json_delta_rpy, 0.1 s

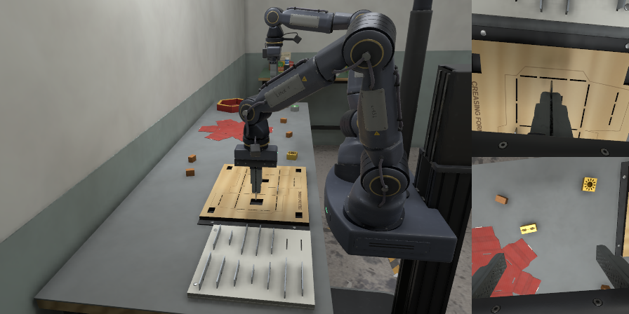R 373 -361 276, 0 0 -100, 0 100 0, 110. L 383 186 65, 0 0 -100, 100 0 0, 1. Base. Camera 282 1065 512, 16 -91 -37, -99 -17 -3

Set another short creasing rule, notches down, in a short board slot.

{"left": {"position": {"x": 11.3, "y": -21.3, "z": -0.3}, "grip": 0.00}}
